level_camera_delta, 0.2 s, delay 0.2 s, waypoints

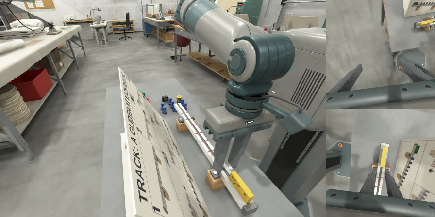R 145 332 246, 0 100 1, -96 0 -28, 32. L 355 177 -31, 0 100 0, -23 0 97, 128. Base. Camera 416, -2 55 83, 100 3 0

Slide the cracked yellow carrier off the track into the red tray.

R516504444500500500500 L500500500500500500500 B500500500
